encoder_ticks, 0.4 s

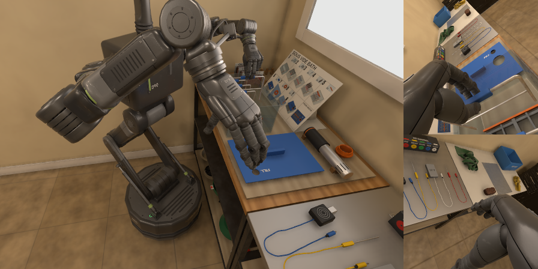R joints 109 41 -65 78 -108 97 -148, 569 -264 428, 0 0 -100, 100 0 0, 96, tips 15 -12 123, 21 106 124, 4 106 125, -13 107 122, -28 104 102. L joints 95 109 -74 134 113 -57 -15, 306 329 262, 13 -12 -99, -77 62 -17, 7, tips 15 -35 125, 25 -57 126, 7 -57 126, -10 -43 56, -22 -42 51. Torso joints 283. Base. Camera 707 -554 719, -45 60 -66, 78 62 4
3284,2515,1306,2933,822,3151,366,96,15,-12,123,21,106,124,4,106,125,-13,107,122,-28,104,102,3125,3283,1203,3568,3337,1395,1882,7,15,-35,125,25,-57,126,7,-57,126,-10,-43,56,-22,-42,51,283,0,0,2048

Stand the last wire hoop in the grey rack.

3284,2515,1306,2934,822,3151,366,96,15,-12,123,21,106,124,4,106,125,-13,107,122,-28,104,102,3062,3313,1087,3590,3275,1532,1812,0,16,-49,120,23,-50,124,6,-50,122,-10,-43,56,-21,-41,51,283,0,0,2048
